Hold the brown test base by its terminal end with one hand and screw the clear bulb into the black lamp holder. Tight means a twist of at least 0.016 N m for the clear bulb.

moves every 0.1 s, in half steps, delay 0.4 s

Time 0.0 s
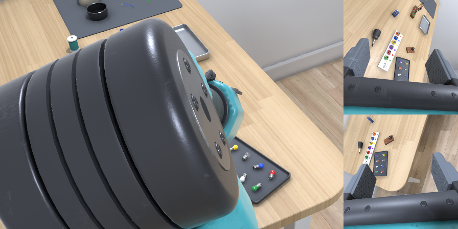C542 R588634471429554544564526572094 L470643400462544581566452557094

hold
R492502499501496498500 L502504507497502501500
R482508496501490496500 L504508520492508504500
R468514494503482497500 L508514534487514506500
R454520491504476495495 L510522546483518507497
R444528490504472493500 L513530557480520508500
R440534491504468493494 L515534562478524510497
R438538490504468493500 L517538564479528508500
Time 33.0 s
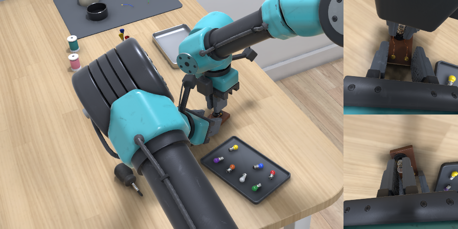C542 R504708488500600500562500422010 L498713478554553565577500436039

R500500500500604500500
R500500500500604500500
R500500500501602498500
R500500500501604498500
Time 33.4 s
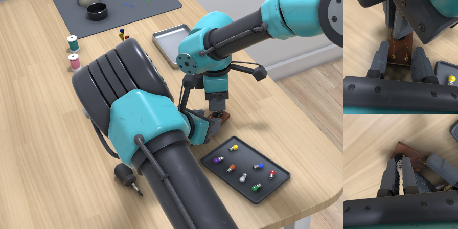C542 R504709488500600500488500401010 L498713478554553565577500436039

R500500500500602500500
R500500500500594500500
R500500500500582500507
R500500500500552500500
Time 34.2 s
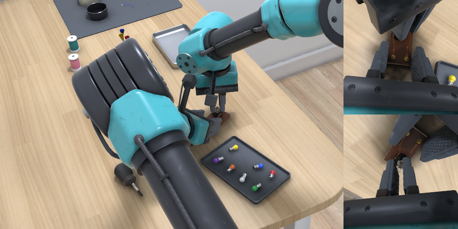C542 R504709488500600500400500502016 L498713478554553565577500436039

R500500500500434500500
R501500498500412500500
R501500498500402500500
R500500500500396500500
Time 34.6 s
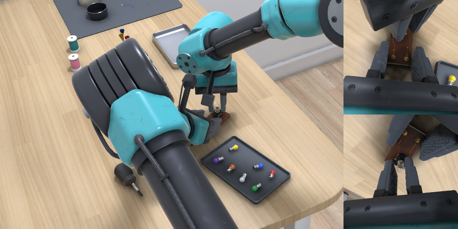C542 R504709488500600500400500501017 L498713478554553565577500436039

R500500500500394500500
R500500500500398500500
R500500500500398500500
R500500500500396500500
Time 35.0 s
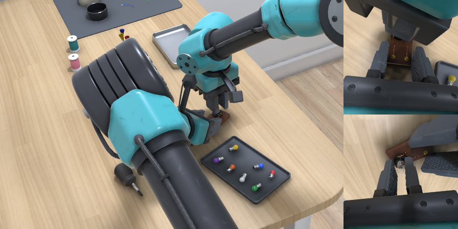C542 R504709487500600500422500437017 L498713478554553565577500436039

R500500500500396500500
R500500500500398500500
R500500500500396500500
R500500500498396499500
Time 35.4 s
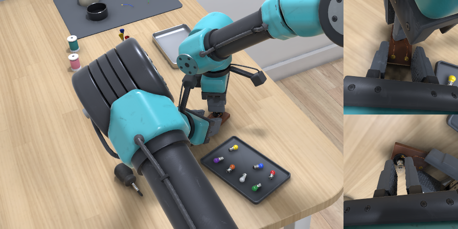C542 R504709487500600500490500401017 L498713478554553565577500436039

R500500500498398499500
R500502500500398500500
R500500500500398500500
R500500500500394500500
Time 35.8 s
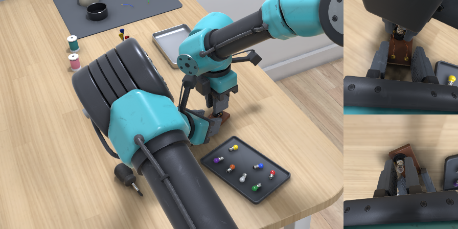C542 R504709487500600500564500423017 L498713478554553565577500436039

R500500500499396502500
R500500500499400502500
R500500500500406500500
R500500500500422500500
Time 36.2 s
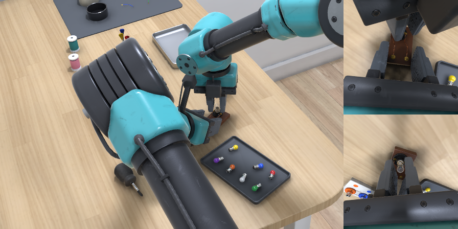C542 R504709487501600500600499491017 L498713478554553565577500436039

R500500500500456500500
R499500502500486500500
R500500500
hold
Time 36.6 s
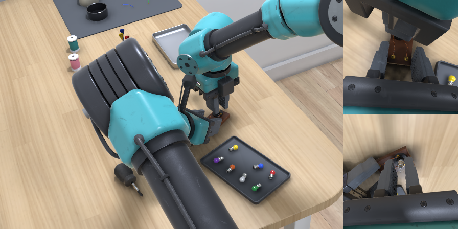C542 R504709487500600500580500560017 L498713478554553565577500436039

R500500500500500500492
hold
hold
R500500500500502500497
hold
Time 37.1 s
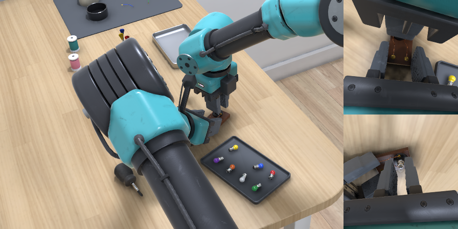C542 R504709487500600500571500570017 L498713478554553565577500436039

R500500500500500500500
R500500500500508500500
R500500500500538500500
R500500500500570500500
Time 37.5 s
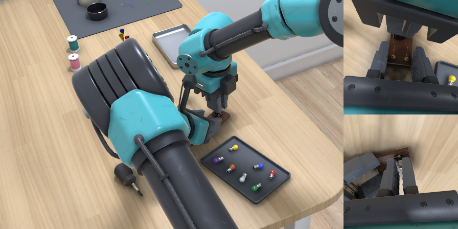C542 R504709487500600500572500570010 L498713478554553565577500436039

R500500500500590500500
R500500500500598500500
R500500500501602498500
R500500500501604498500
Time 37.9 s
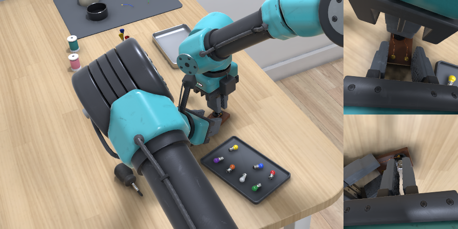C542 R504709487500600500580500560010 L498713478554553565577500436039

R500500500500604500500
R500500500500604500500
R500500500500604500500
R500500500500604500500
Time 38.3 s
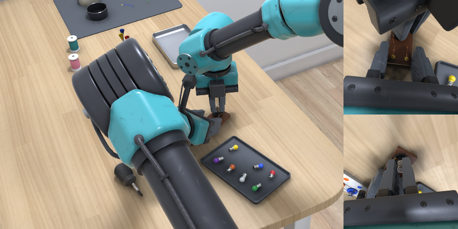C542 R504709487500600500600500492010 L498713478554553565577500436039

R500500500500606500500
R500500500501604498500
R500500500501602498500
R500500500500604500500
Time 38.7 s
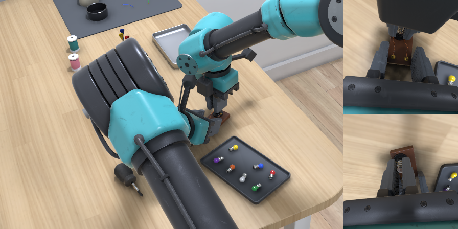C542 R504709487500600500564500423010 L498713478554553565577500436039

R502500501500604500500
R500500500500602500500
R500500500500604500500
R501500498500604500500
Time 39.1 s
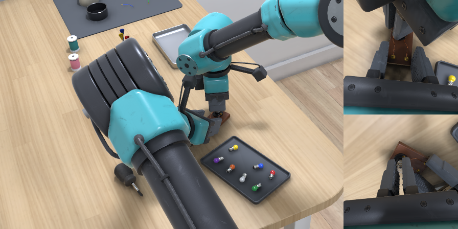C542 R503709488500600500490500401010 L498713478554553565577500436039

R501500498500600500500
R500500500500592500500
R500500500500572500500
R500500500500538500500
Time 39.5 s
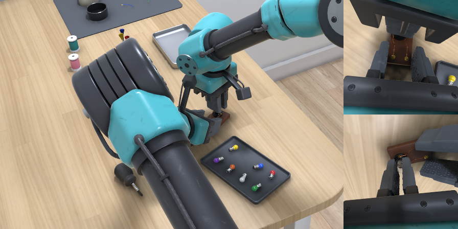C542 R504709488500600500422500438010 L498713478554553565577500436039

hold
hold
R500500500500500500512
hold
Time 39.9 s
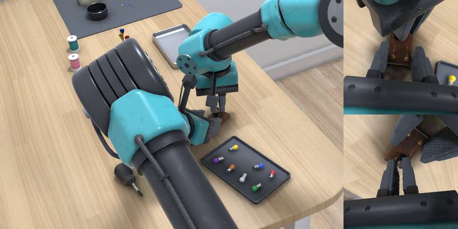C542 R504709487500600500400500501010 L498713478554553565577500436039

hold
hold
hold
hold
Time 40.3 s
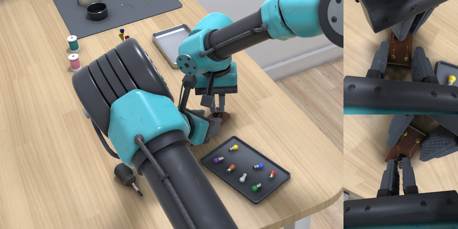C542 R504709487500600500400500505010 L498713478554553565577500436039

R502486501499500502512 L500500500500500500517
R502474501500500506516
R504468499501500515500
R504468499501500523504 L500498500500500500507
R510464501501500530500 L497490497
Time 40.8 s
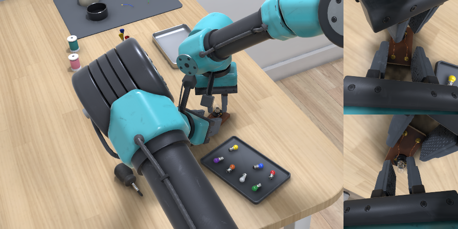C542 R504709487500600500400500505022 L498713478554553565577500436039

R513464500499500534505 L494480494500500500504
R519462500499500534500 L488470485
R523464499499498534504 L482466477500500500504
R529464501499500534500 L474466470
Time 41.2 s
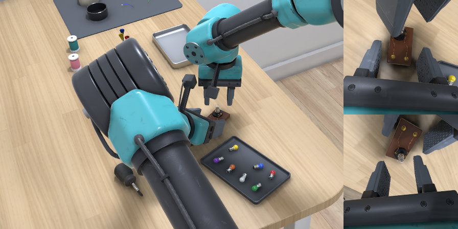C542 R504702487489599501401489505042 L498713478554553565577500436060

R535464501499500534505 L471468465500500500503
R540466501499500534500 L468474462
R542466499499500534503 L466478462
R542470499501500530500 L470482465
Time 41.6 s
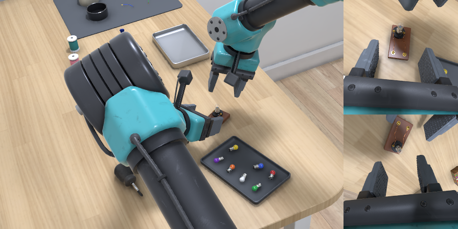C542 R508695487465594501407465504051 L495707475554553565577500436068

R542474499499500527500 L473484468
R532484500498498518500 L480490477
R523486501500498513500 L486492485
R513494500499500508500 L494498492
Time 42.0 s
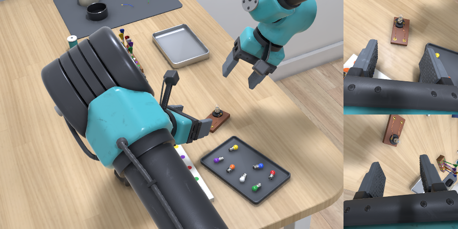C542 R517687487442582501419442505059 L488701467554553565577500436071

L499500497
hold
R500500500
hold
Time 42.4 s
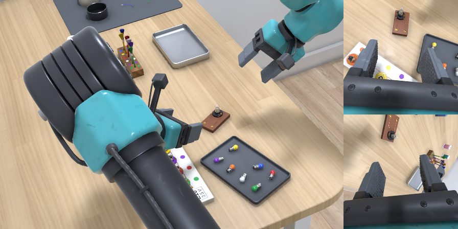C542 R524682487430572502429430504059 L484698461554553565577500436071

hold
hold
hold
hold
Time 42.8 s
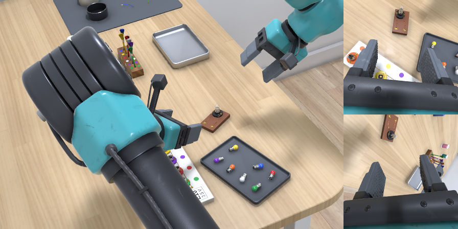C542 R525682487429571501430429504059 L484698461554553565577500436071

hold
hold
hold
hold
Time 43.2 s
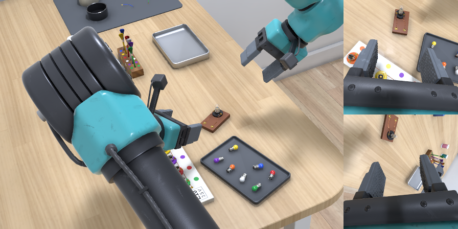C542 R525682487429571501429429504059 L484698461554553565577500436071

hold
hold
hold
hold
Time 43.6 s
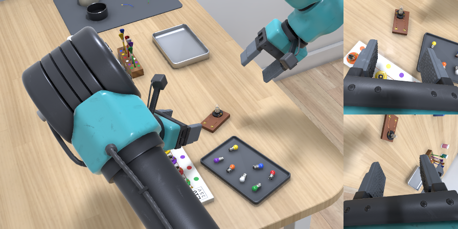C542 R525682487429571501429429504059 L484698461554553565577500436071

done
